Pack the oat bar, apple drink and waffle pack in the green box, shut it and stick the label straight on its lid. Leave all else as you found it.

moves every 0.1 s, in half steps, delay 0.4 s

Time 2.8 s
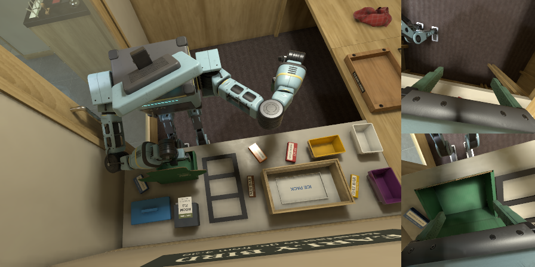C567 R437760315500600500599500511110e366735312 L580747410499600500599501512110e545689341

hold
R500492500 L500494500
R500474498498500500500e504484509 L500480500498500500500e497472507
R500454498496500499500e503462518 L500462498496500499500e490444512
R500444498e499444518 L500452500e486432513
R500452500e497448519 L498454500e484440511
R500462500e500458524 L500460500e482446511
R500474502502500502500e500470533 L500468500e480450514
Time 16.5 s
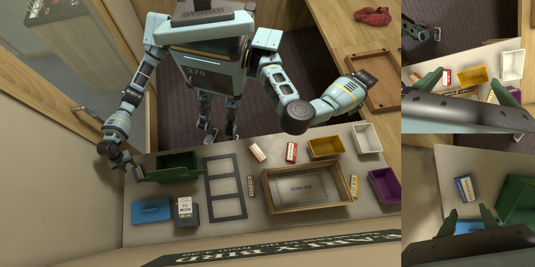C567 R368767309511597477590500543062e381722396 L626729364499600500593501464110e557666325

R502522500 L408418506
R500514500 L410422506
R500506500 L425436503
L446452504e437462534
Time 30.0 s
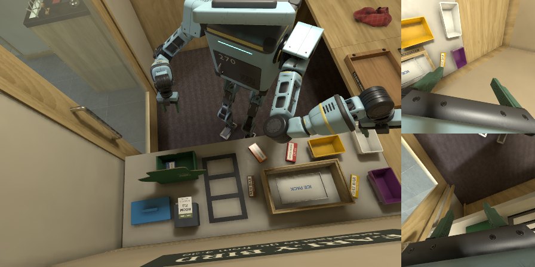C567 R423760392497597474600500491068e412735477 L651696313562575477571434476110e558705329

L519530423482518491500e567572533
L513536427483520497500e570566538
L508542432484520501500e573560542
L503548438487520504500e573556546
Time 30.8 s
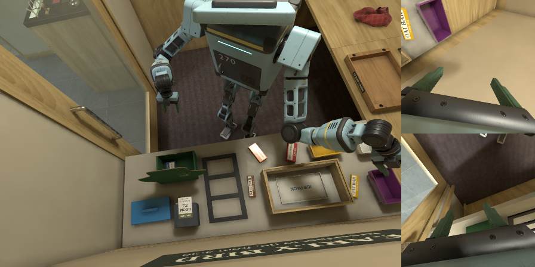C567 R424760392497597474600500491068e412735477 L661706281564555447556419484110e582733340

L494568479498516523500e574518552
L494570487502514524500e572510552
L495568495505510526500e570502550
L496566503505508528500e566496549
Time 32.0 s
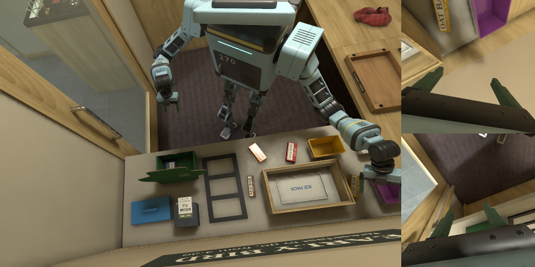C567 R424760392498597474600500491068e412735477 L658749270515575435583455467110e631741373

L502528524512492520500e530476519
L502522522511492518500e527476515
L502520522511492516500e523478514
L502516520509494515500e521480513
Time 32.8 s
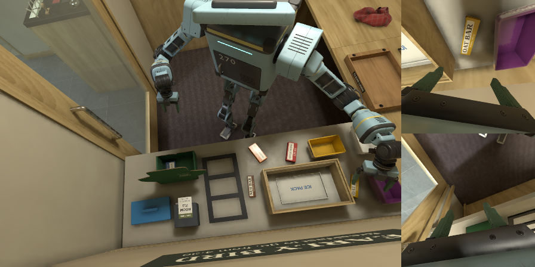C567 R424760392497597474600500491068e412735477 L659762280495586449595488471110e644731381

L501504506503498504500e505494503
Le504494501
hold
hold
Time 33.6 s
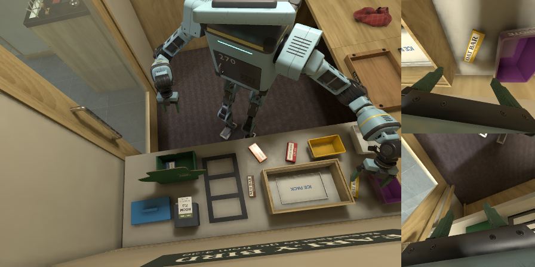C567 R424760392497597474600500491068e412735477 L659765284489588454597500476110e648727383

L503560504521506494500
L502564502
L500552502502500500500
L498540502500500500461
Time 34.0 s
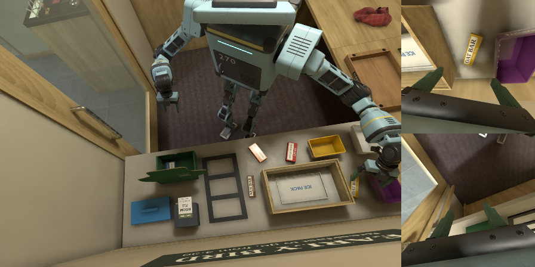C567 R424760392497597474600500491068e412735477 L660765284491594469596500471110e649720376

L498528500
L500518498
L500512500
L500506500
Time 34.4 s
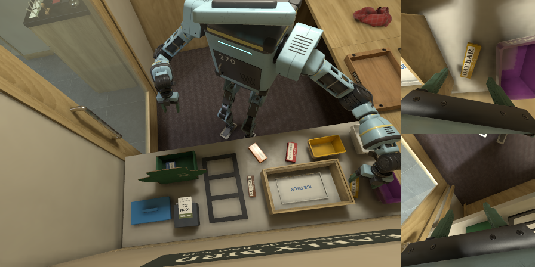C567 R424760392497597474600500491068e412735477 L660777285492597475595500470082e647722373

hold
hold
L500522500
L498544500
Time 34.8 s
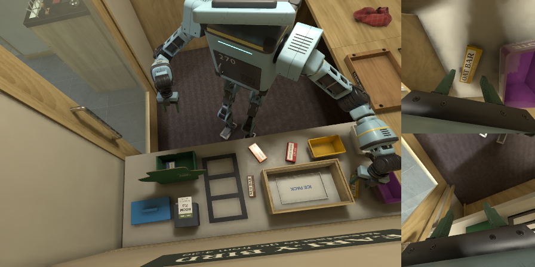C567 R424760392497597474600500491068e412735477 L660782285492597475595500469057e646723373

L498542502
L500526500
L500512500
L500504500
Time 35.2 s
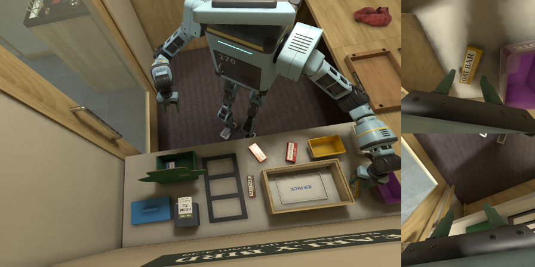C567 R424760392497597474600500491068e412735477 L660784284492597475595500469057e645724373

hold
hold
L500500500500500500473
hold
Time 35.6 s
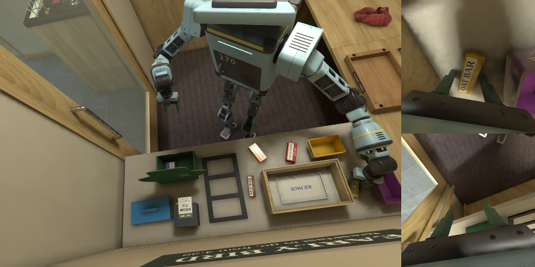C567 R424760392497597474600500491068e412735477 L660791285492597475595500469057e643726372

hold
hold
hold
hold
hold
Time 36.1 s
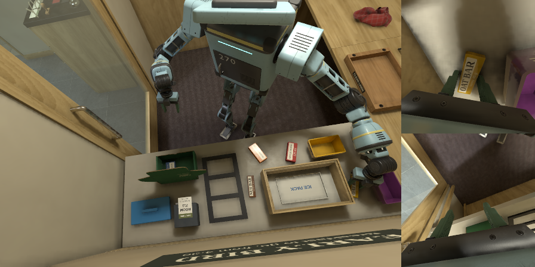C567 R424760392497597474600500491068e412735477 L660791285492597475595500469035e643726372

hold
L500496500
L500470500
L500438500
L498408500
L493390505
L466390516
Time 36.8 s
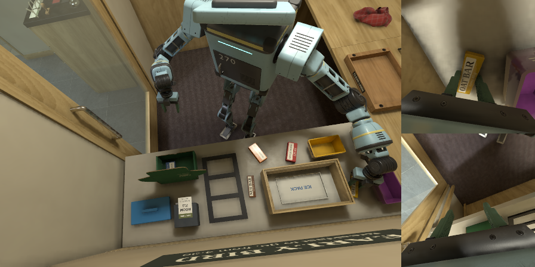C567 R424760392497597474600500491068e412735477 L660790285492597475595500470035e643726372

L440400527
L415420534
L397438535
L384458535
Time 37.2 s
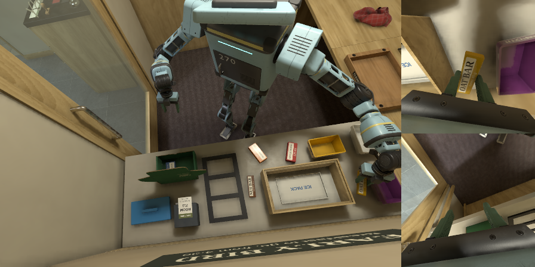C567 R424760392497597474600500491068e412735477 L658769286492596475595500470035e648721375

L378470534
L376478534502500502500
L376480533e494498481
L376482533e495490472
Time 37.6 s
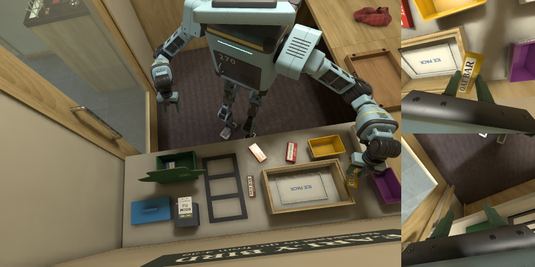C567 R424760392497597474600500491068e412735477 L635751294493596475595499470035e650722381

L374482535
L375482537
L377486536
L392488532
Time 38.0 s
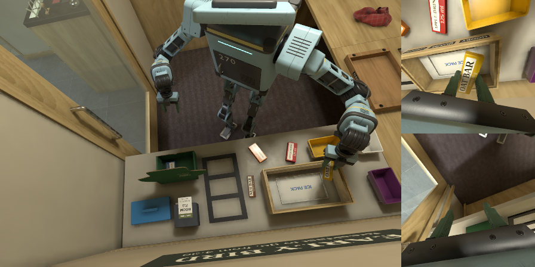C567 R424760392497597474600500491068e412735477 L608747302493597475595499470035e649721377

L409492526500502500500e489452441
L419494525e489438439
L429494523e482448444
L436498520e471478452
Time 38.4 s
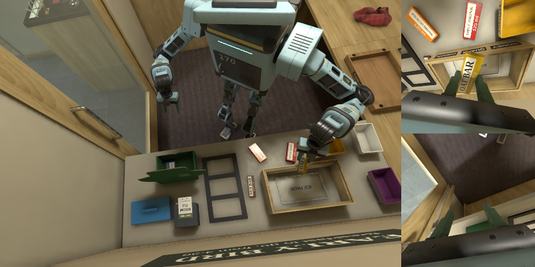C567 R423760392497597474600500491068e412735477 L583743310493597475595500470035e646716366

L440498517e458518461
L440500517e445548465
L421498522
L398498531e391564448
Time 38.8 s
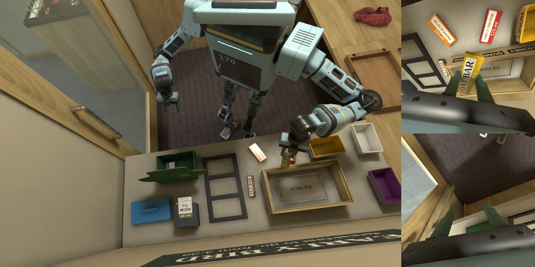C567 R423760392497597474600500491068e412735477 L567742315493597475595499469035e642706354

L383502537e383534440
L377504538e385502437
L379508538e386486443
L381510538e388476451
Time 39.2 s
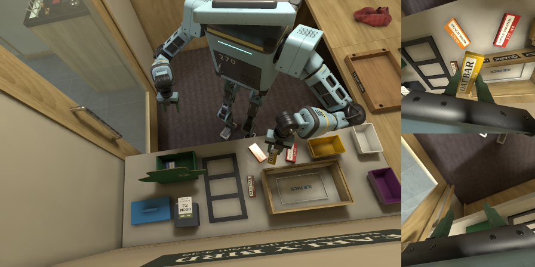C567 R424760392497597474600500491068e412735477 L550743320492597476595500470035e624719344

L381516540e385468458
L379520540500500500500e384458466
L394520533e396458478
L419514525e421470490
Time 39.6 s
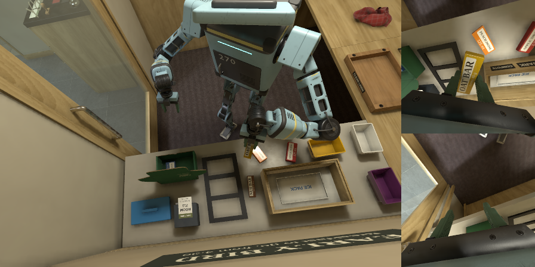C567 R424760392497597474600500491068e412735477 L523744329492597475595500470035e598717332

L452512517e453488496
L481504507e482494499
hold
hold
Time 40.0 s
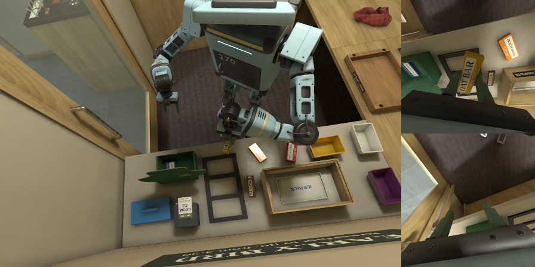C567 R423760392497597474600500491068e412735477 L500748336493597475595499470035e576709327

hold
B501498501
B503495504
B507490508
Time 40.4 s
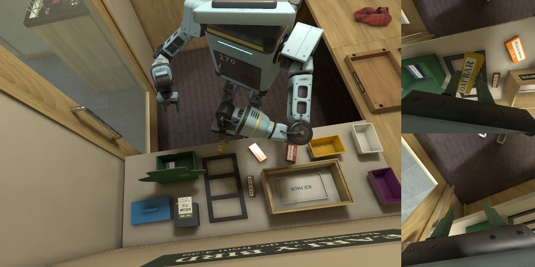C567 R424760392497597474600500491068e412735477 L497749337492597476595500470035e573708327

B510484511
B513479514
B516475517
B518472520
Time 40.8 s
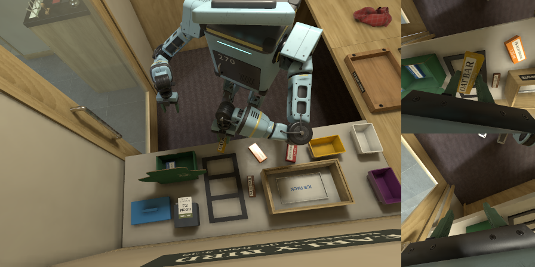C567 R422760391498597474600501493068e409735476 L497749337492597476596500471035e572708327

B520469523
B521467524
B522466525
B523465526
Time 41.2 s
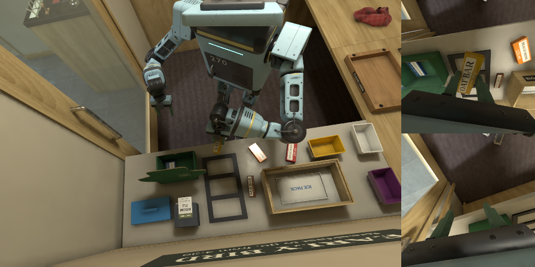C567 R412760385499597474600500498068e395735470 L489749335494597475597500476035e566708330

B523465526
B522466525
B521467523
B519470521
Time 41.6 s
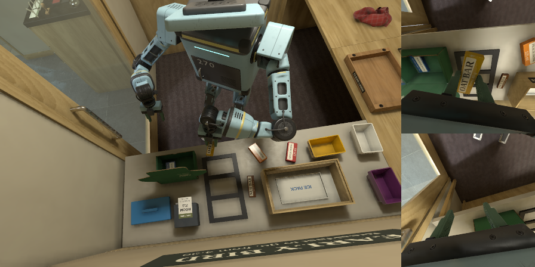C567 R400760378501597474600500504068e380735462 L481749333495597475598500482035e559708332

B517473520
B515477517
B513481514
L502500500 B510485511
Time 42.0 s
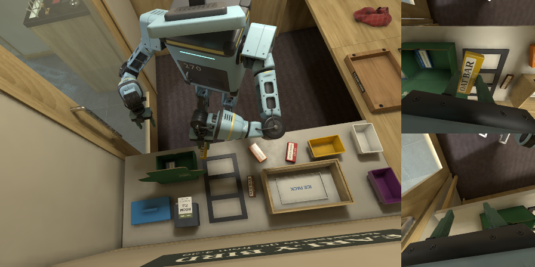C567 R386760367503597474599500513068e357735447 L470749329498597475600500491035e547708335

B506490507
B502495503
hold
hold
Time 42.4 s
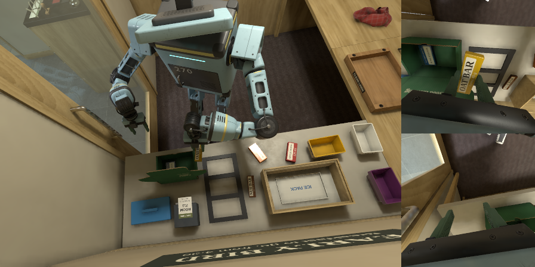C567 R379760360504597475599500517068e346735439 L465749326499597475600500495035e541708336

hold
hold
hold
hold
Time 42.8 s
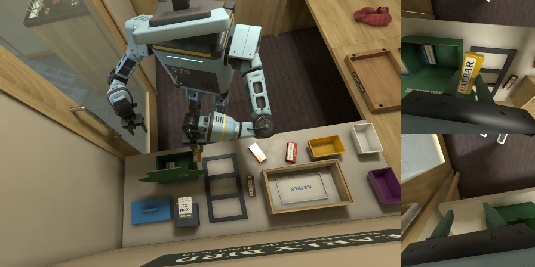C567 R379760360504597474598500518068e345735439 L464749326499597474600500496035e541708336

hold
L470516491500494500500
L438534481500488500500
L410550474500484500500
L399556469498482500500
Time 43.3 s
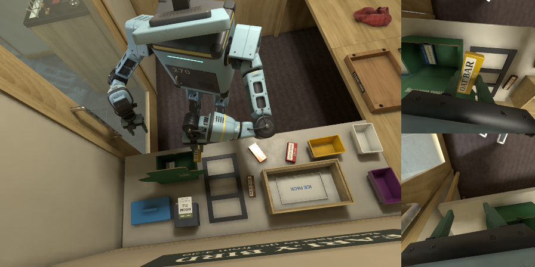C567 R379760360504597474598500518068e345735439 L464749326499597474600500496035e541708336

L415550469498484500500
L442538470498490500500
L473524474
L494514479
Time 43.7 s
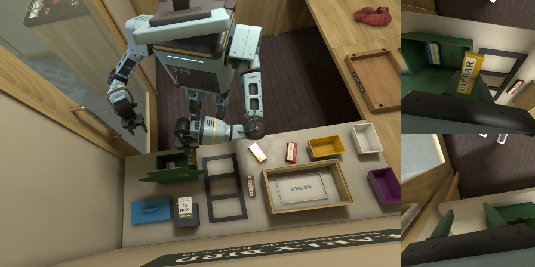C567 R379760360504597475598500518068e345735439 L449757321502597475600500506035e522713337

hold
L501502496
hold
L500500500500498500500
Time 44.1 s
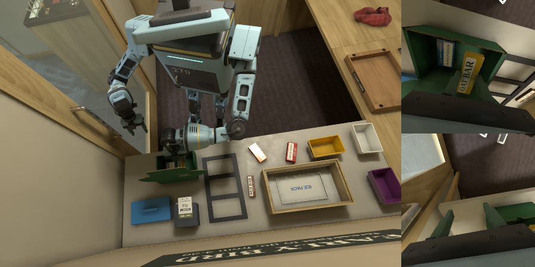C567 R379760360504597474598500518068e345735439 L439765315503597475599500512035e513714338

hold
hold
L504534501500498500500e503510504
L506572501500496500500e504526511
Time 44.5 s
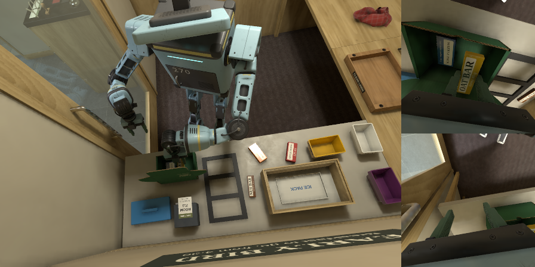C567 R379760360504597474598500518068e345735439 L439765314503597474599500512035e513715338

L506596499e499538518
L502596500e494538521
L500578500
L498548500
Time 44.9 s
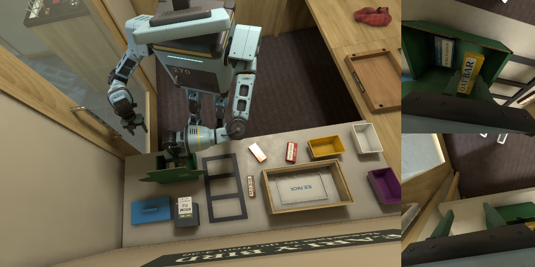C567 R379760360504597475598500518068e345735439 L440773315504597475599500514035e514717340

L500522500
hold
hold
hold
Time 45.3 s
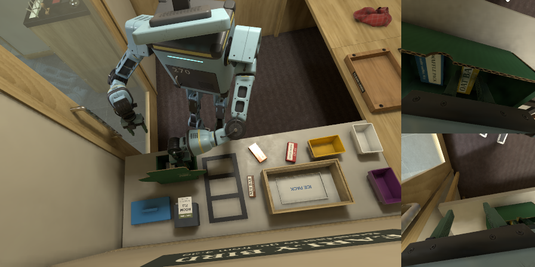C567 R379760360504597474598500518068e345735439 L440790314504597475599500514035e512724344

R506488468501480504484 L500500500500500500535
R515476434501456508500 L500494500
R521464403502438510500 L500468502
R526458388502428510500 L500434502
R527454381502422510500 L499402504e510460476
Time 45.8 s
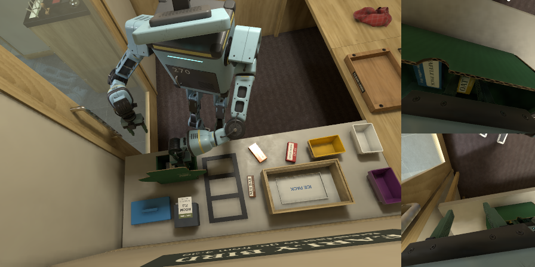C567 R379760359504597475598501520068e345734436 L440791314504597474599500514035e512724344

R528456383499422508500 L508388509e515452473
R528458383497424507500 L546416510500502500500
R526458388497424507500 L588454513500506500500
R525464402497434507500 L600482513502508500500
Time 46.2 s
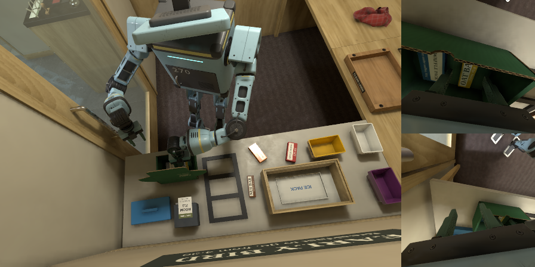C567 R383752337508597479577507563052e351726411 L440781315504597474599500514070e514719341

R521468415497444505500 L591494510502506500500
R519476423496448503500 L585500509502506498500
R516488432496454503500 L596500511502508498500e600486513
R516504444498462502500 L614500512502508500500e618478523
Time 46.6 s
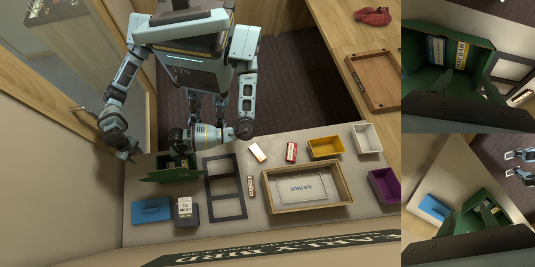C567 R387743315513598484536510593052e360714393 L450765317503596474599500512070e525715338

R514516467498478502500 L626502514500508500500e627476538
R508520488498492500500 L628502513500510500500e627472548
R500518500 L625502516502510500500e622466559
L623502515502508500500e616458569
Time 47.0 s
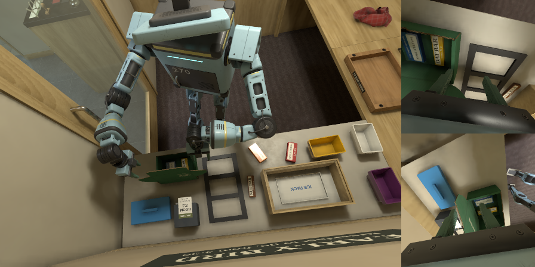C567 R391738296515598488494513599052e378697377 L473764319501597474600500506070e553713341

L624500512500508500500e608446578
R502502500 L628504513502510500500
L626502514500510500500
L626502514500508500500
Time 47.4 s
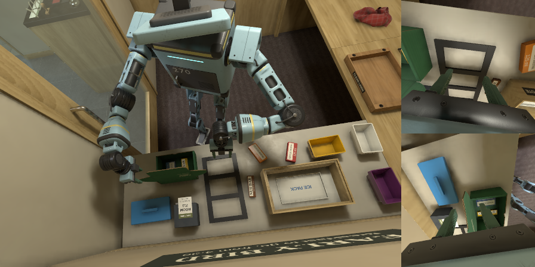C567 R393741293516598489487513598052e381697376 L501764323499597474600500498070e580705353

L624500514500508500500
L626502514500508500500
L626504514500510500500
L626504514500510500500
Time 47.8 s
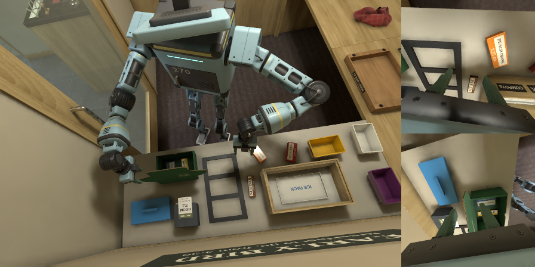C567 R393741293516598488487514598052e381697376 L526765325498597474600500492070e596695368

L626504512500508500500e512448569
L624506512500508500500e506458558
L614516512500510500500e503470540
L602526512500508500500
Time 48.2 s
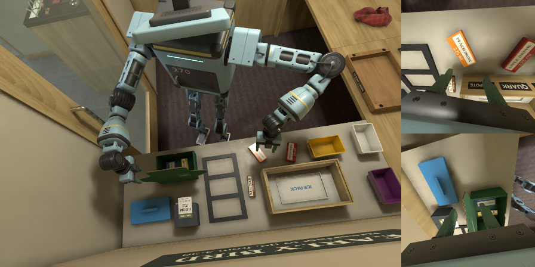C567 R393741293516598488487514598052e381697376 L557765328496597474599500483070e608675393

L568542508500506500500
L529554503
L506550501
L500536500
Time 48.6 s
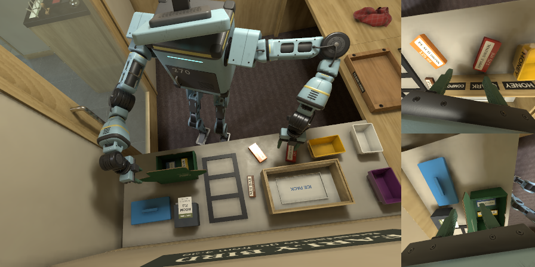C567 R393740293516598488487514598052e381697376 L584768331494597475597500477070e609668402

L498522500
L500514500
L500508500
hold
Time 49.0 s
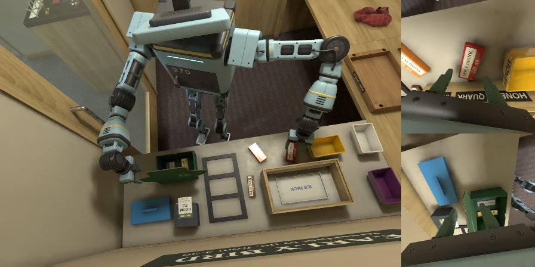C567 R393741293516598488487514598052e381697376 L590778332493597475597500475070e609672398

hold
L500518500500502500503
L500536500
L500540500
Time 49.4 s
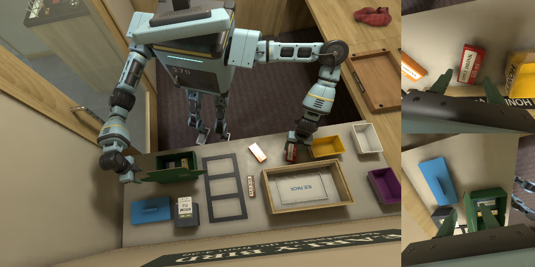C567 R393741293516598488487514598052e381697376 L590781332493597475597500475070e609673397

L500534500
L500524500
L500516502
hold
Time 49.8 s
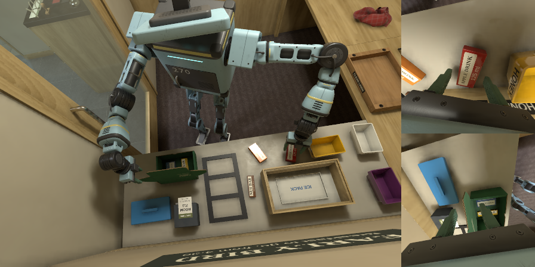C567 R393741293516598488487514598052e381697376 L590786332493597475597500474073e608676394

L500502500
hold
hold
L500500500500500498472
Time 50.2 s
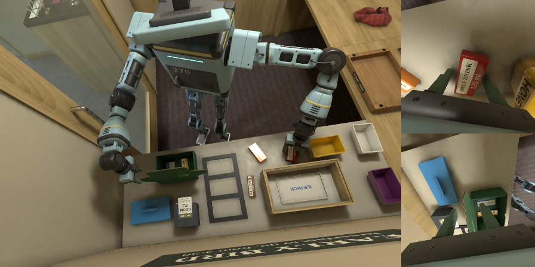C567 R393741293516598488487514598052e381697376 L590791332493597475597500474073e608678392

hold
hold
hold
hold
hold
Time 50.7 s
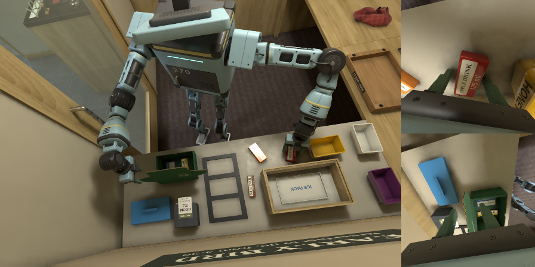C567 R393741293516598488487514598052e381697376 L590791332494597475597500474065e608678392

L500500500500500500495
hold
L500484500
L500456498
L498428498
L496406501500500502500e505458550
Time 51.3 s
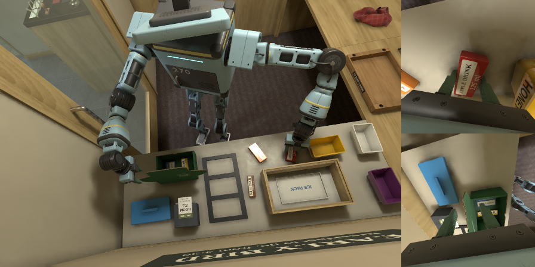C567 R393741293516598488487514598052e381697376 L590791332494597475597499474049e608678392

L471410497500498502500
L428430493500496500500
L397452490500494500500
L380472489500492500500
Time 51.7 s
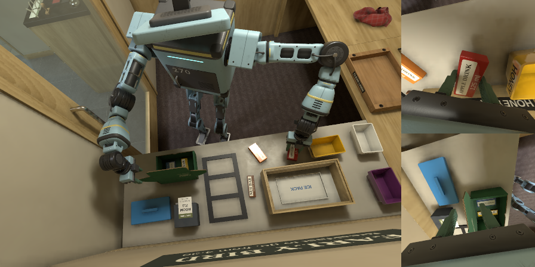C567 R393741293516598488487514598052e381697376 L590779332494597475597499474049e608673396

L376486488500492500500
L376492486500492500500
L374496488500492500500
L374498488500492502500
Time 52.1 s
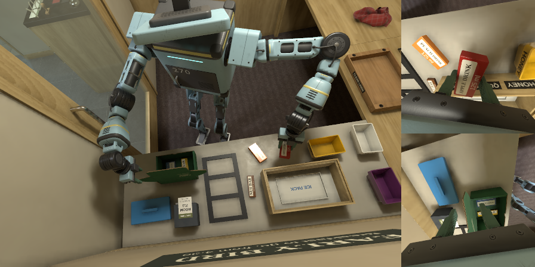C567 R393741293516598488487514598052e381697376 L570765330495597475598500479049e609671398

L374498488500492502500
L374498488500492500500e442574403
L374498488500492500500e425570402
L376498488500492500500e414566406
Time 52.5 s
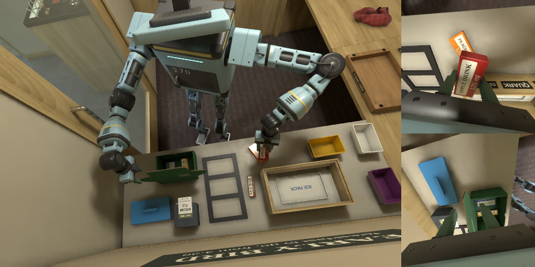C567 R393741293516598488487514598052e381697376 L542764327496597474599500485049e604685381

L376500490500492500500e401562412
L374500490500494500500e392554420
L374496488498494500500e384544429
L374500490500492500500e377538439
